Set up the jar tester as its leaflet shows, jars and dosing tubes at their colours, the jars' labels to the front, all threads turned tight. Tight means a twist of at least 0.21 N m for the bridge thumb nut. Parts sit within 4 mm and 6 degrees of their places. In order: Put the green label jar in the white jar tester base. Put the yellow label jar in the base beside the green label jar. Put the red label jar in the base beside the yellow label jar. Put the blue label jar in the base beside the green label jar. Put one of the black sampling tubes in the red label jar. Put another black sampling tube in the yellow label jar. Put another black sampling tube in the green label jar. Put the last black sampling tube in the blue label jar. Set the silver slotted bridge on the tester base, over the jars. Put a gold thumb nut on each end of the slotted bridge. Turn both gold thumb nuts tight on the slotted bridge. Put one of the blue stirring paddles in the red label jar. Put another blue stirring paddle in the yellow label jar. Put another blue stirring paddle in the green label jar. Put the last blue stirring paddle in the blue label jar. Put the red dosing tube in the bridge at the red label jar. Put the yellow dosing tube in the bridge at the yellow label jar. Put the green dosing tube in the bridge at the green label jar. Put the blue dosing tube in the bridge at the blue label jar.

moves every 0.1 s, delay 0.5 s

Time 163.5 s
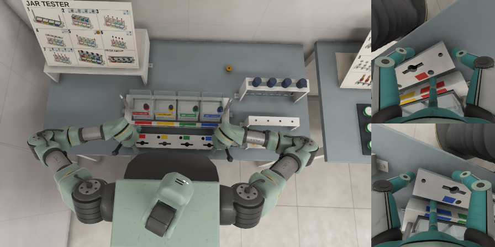C576 R541812304501600500402500521081t500453647i542525647m458524647e608745285 L439812308500600500400500503080t500548646i542476647m459476646e372745290

Rt500512498i487494497m513493497 L500499499t500490498i488506497m514508497
R500497499t500519496i479489494m522487494 L500497499t500482497i480511495m523513494
R500486500t500520495i477488493m524486493 L500486499t500481495i477513493m525514492
R499472501t500518496 L500473500t500482496m524513493
R498457505i478492494 L501457504i478510494m524510494
R498448508t500518496 L501448507
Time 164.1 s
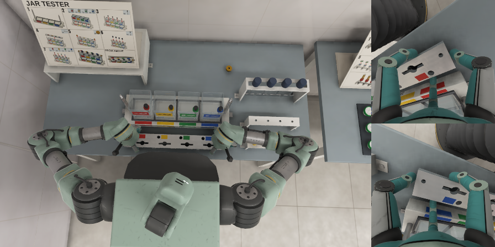C576 R541812304501600500402500521075t500455646i539522647m460523647e608745285 L439812308500600500400500503074t500545647i538478647m460477647e371745290

R499440511i478493494m523486493 L501440510
R499434513 L502435511500500500500
R499431513 L502431511
R499430512i478494494 L502430510i477509494m524509493
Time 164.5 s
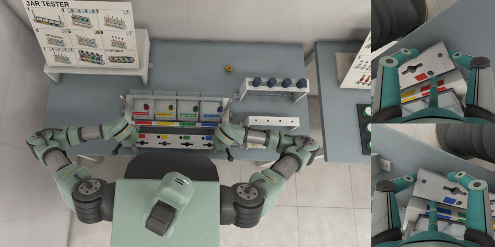C576 R542807304501600500402501520070t500457646i537518646m461522646e609741287 L438807308500600500400500503069t500542646i537481646m462481646e371742292

R499429511 L501430510
R499431513 L501431513
R499439523i477495494m522485493 L502439523
R499451536 L503451535
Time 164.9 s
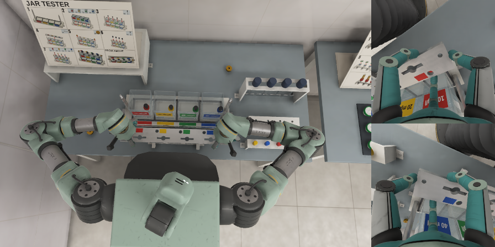C576 R542786308501600500402501520070t500457646i537518646m461522646e609730294 L438787312500600500400500502069t500542646i537481646m462481646e370731299

R500470548 L503470547i477508494m525508493
R500486555 L503486553
R500497552i477496494 L503498552
R500501546 L503502545
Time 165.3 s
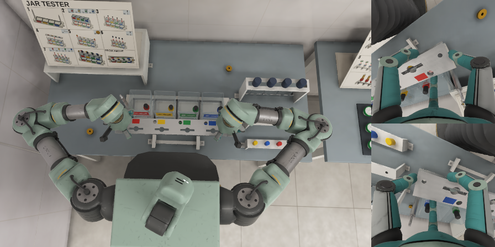C576 R542762313501600500402501520070t500457646i537518646m461522646e608716301 L438762316500600500400500502069t500542646i537481646m462481646e371717306

R500503536 L503503535
R499503527 L503503526
R499501516i476497494m522485493 L502501515
hold
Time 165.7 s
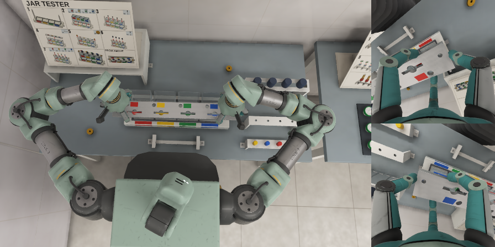C576 R542753330501600499402501520070t500457646i537518646m461522646e605709306 L439753333500600500400500502069t500542646i537481646m462480646e375710311

Lm526507493
L502497498
hold
hold
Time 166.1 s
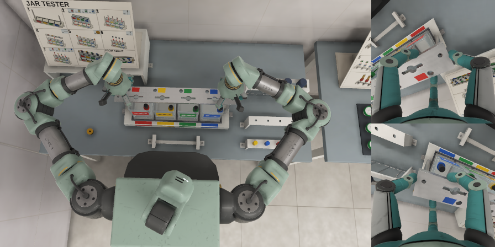C576 R542755342501600499402501520070t500457646i537519646m461521646e602709308 L439755345500600499400500502069t500542646i537481646m462480646e378710314

R499498499 L502499499
R499500499 L503500499
R499501499i476498495m523484493 L503501500
R499501499 L503501500t500484496i476507493
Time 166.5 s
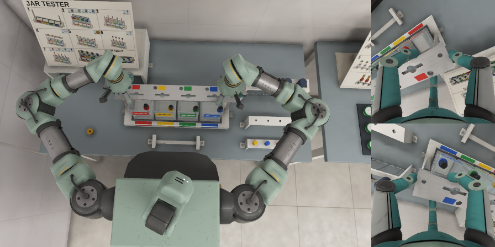C576 R542756344501600500402501519070t500457646i537519646m461521646e602709309 L439756347500600500400500502069t500542646i537481646m462480646e379710314

R499501499 L503501499
R499502499 L503502499
R499503500 L503504499
R499505499 L502506499
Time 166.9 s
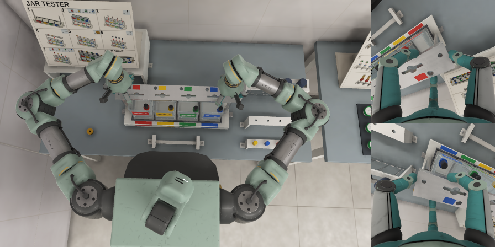C576 R543756344501600500402501519070t500457646i537519646m461521646e602709309 L439757347500600500400500502069t500542646i537481646m462480646e379710314

R499508499 L502509498
R498511499 L502511498
R498513500 L502513498
R498513500t500517496i477498494m525485492 L502512498
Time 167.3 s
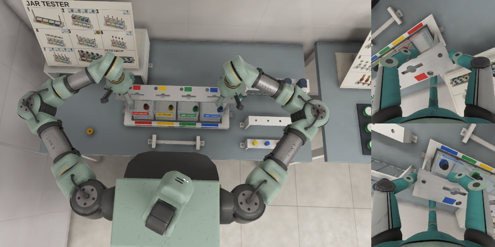C576 R543758344501600500402501519070t500457646i536519646m460520646e602711308 L440759348500600500400500502069t500542646i537480646m462480646e379712314

R498508500 L502508498
hold
hold
Rt500513497i485495496m519489495 Lt500489498i482507496m519507496
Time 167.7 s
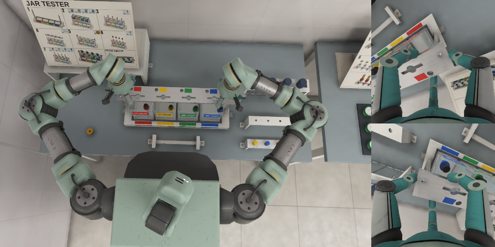C576 R543763344501600500402501519070t500457646i536519646m460520646e602714308 L440763348500600500400500502069t500542646i537480646m462480646e379715313

Rt500504499i494499499m507496499 Lt500496499i493502499m507502499
R498498499t500499500i500501500m499500500 L502498499t500501500i501500500m499500500
R499497499t500498500i501502500m498501500 L502497499t500502500i502499500m498499500
R499493499t500498500i502503500m497502500 L501494499t500502500i503498500m498498500
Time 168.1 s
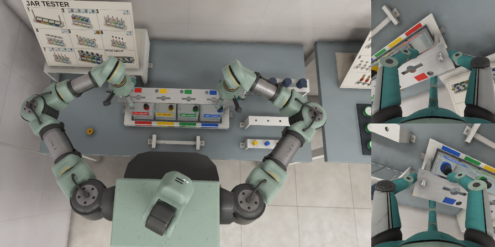C576 R543766344501600500402501519070t500457646i536519646m460520646e602715307 L440766348500600500400500502069t500542646i537480646m462480646e379716313

R499489499t500497500i503503500m497502500 L501489499t500503500i503497500m497497500
R499484499t500494500i507506500m496504500 L500484499t500506500i506495500m495495500
R500482499i506506500m498503500 L500482499i504496500m497496500
R500486499t500497500i504504500 L500487498t500503500i503497500
Ri501502500
Rt500501500
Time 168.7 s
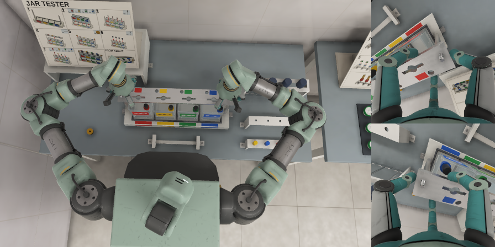C576 R543765344501600500402501520075t500454646i539519646m458521646e602715308 L440765348500600500400500503075t500546647i539480646m459479647e379716313

Ri499500500m500501500
hold
hold
hold
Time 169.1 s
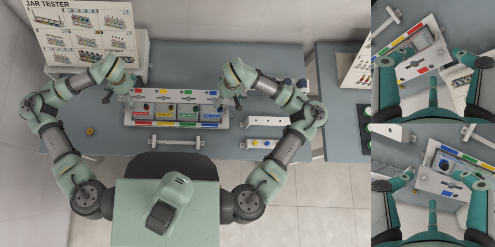C576 R542760344500600500402500521087t500448646i545525646m455525646e602712308 L440760348500600500400500503085t500551647i544476646m456475647e380713314

hold
L499498498
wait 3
R506491513499486499500t500504500i496498500m504498500 L482494496500498500500t500496500i496502500m504502500
R512482528499470497500t500512500i489494500m511494500 L463491492500496500500t500488500i489506500m511506500
R517473543498455495500t500512500e487454515 L445493487500493500500t500488500
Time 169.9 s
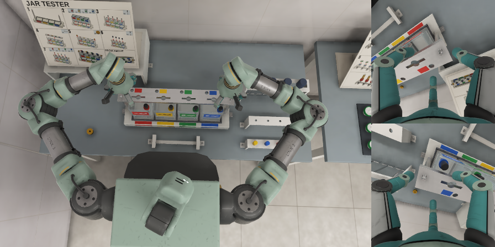C576 R542759344501600500402500521086t500449646i544526646m456525646e602712308 L440760347500600500400500503086t500551647i544475646m456475647e379712314

R518471548498448494500t500512500i490494500m510494500 L438501483500492499500t500488500i489506500m510506500
R520470552498444494500t500507500i494496500m506496500 L441517479500491500500t500495500i497502500m503502500
R521470553498443494500t500505499i494496499m506496499 L450533478500491500500t500495499i493504499m507504499
R523470553498443493500t500505500i496498500m504498500 L460546476500492500500t500495500i496502500m504502500
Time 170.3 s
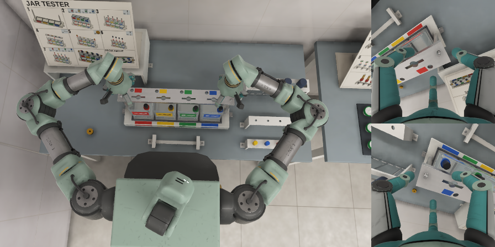C576 R545757348502600499400502505078t500453646i541524646m459524646e601708310 L435758346500600500400500500078t500547647i541477646m459477647e375711311

R523471552499443493500t500501500i499499500m501499500 L465550475500492500500i496502500m504502500
R521476549499443494500t500505499i493496498m507496498 L466551473500492500500t500497499i496502499m504502499
R515500539498442494500t500501500i498499500m502499500 L464554470500491500500t500491497i488507496m512507496
R508528528498439493500t500505499i495497499m506497499 L462556468500491500500t500498499i497501499m503502499
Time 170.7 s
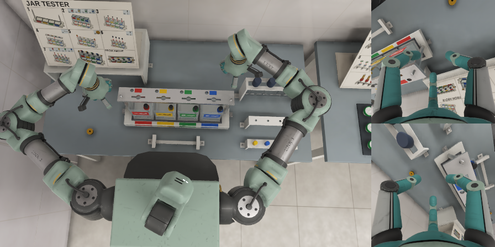C576 R551748365509600500414507449056t500465646i532518646m468518646e596694314 L416761341500600500400500491058t500537647i532482647m467481647e363711298

R501555518498436492500t500498501i502501501m498501501 L462557467500491501500t500494499i493504498m507504498
R498568513498434493500t500499501i501501501m499501501 L466554469501492501500t500504502i506497502m495497502
R497574510498434493500 L476548478501494500500t500504502i505497502m495497502
R497575510498434493500 L488539487
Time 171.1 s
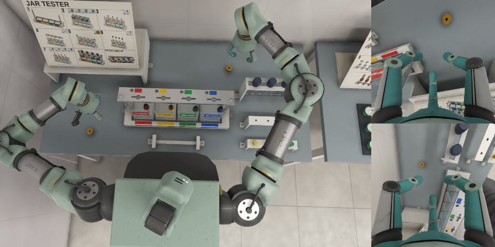C576 R559739386515599506478510403044t500469646i526515645m474515645e584682319 L401783331501600500402501480043t500530645i525486645m474485645e353718279

R497575510498434493500 L496523495500499500500
R496575511497434493500 L500509498
R496571510497437494500
R496567509498440494500
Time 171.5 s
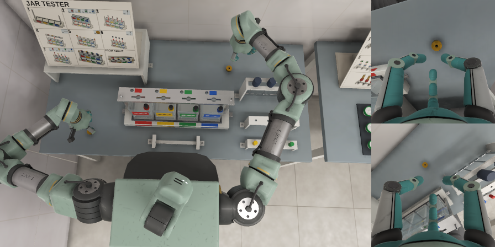C576 R559758392516598515547505412046t500469647i527515646m474515646e583689321 L389801321500600500404500470038t500528645i523487645m477487645e349720268

R497560507499447495500
R498552506499454495500
R499535504500469497500
R500517501500484498500
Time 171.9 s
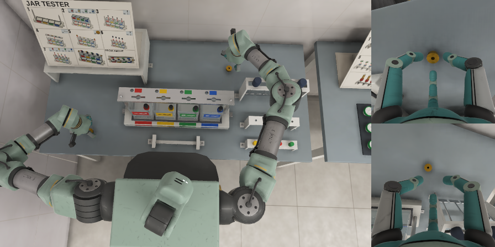C576 R558785397510597522597496475047t500469647i527516646m473516647e582705322 L386810319500600500405500469046t500531647i527484646m473484646e349722266

L501499499
hold
R500498497
hold
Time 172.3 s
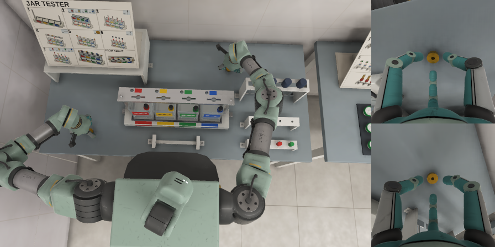C576 R556806400502597522592490539047t500469647i527516646m473516647e573720323 L387809319500600500405500469047t500531647i527484646m473484646e349722266

hold
hold
hold
L501498499
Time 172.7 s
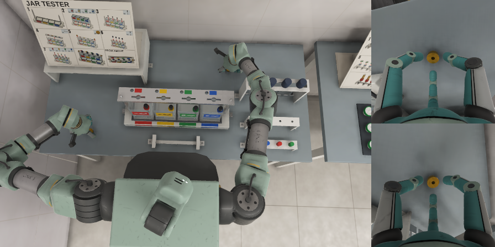C576 R556809401501597523588489546047t500469647i527516646m473516647e570724323 L387810319500600500405500469047t500531647i527484646m473484646e349722266

R501498497
L502498500
hold
R501498498
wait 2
R502506500t500505500i496497500m504497500 L501507498t500495500i497502500m504502500e502502505
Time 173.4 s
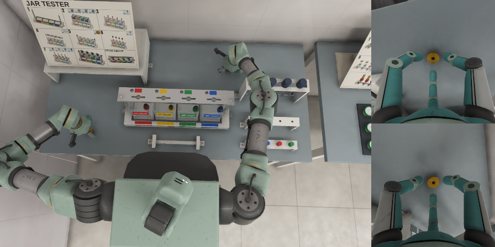C576 R556809400501597523588489546047t500469647i527516646m473516647e570724323 L387810319500600500405500469047t500531647i527484646m473484646e349722266

R504514501 L501514497
R503517501t500505500m504497500 L501516497t500495500i496502500m504502500
R502512500t500505500i496498500m504498500 L500511498t500495500i496502500m504502500
Rt500505500i496498500m504498500 L500505499t500495500m504502500
Rt500505500i496498500m504498500 Lt500495500i496502500m504502500
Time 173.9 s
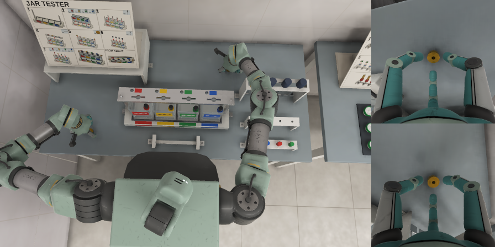C576 R556809400501597523588489546046t500469647i527516646m473516647e569724323 L387810319500600500405500469047t500531647i527484646m473484646e349723266

R500498497t500505500i496498500m504498500 Lt500495500i496502500m504502500
Rt500506500i496498500m504498500 Lt500495500m504502500
Rt500501500i496498500m504497500 Lt500495500i496502500m504503500
R500495497t500503498i497498498m504498498 L501496499t500500499i496502500m499500500
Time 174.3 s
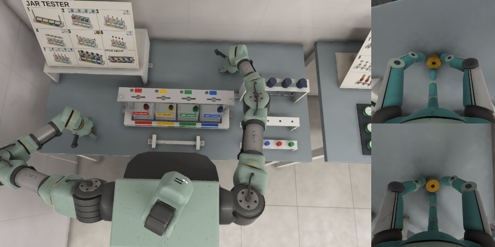C576 R557815402501597522588489546034t500475647i522513646m478512647e563729323 L387815319500600500405500469035t500525647i523487646m478487646e350724267

R500481496t500509495i490494494m511493494 L503483500t500494497i494504497m507504497
R499465493t500515493i483490491m518490490 L506468502500498500500t500488494i487508493m514509492
R498454485t500516493i482490490m519489489 L513459506500495500500
R496452476 L520458509500492500500t500488495m514509493
